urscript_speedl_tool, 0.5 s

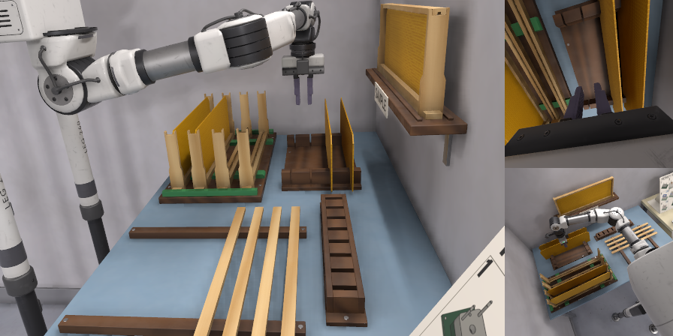R 123 265 1166, -1 100 0, 99 1 -13, 21. Base. Camera 458, -3 36 93, 100 7 0

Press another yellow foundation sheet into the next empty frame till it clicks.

speedl(in_tool([-0.006, 0.113, 0.028, 0.00, 0.00, 0.00]), a=5)
rq_move(207)
set_base([0.000, 0.000, 0.000])
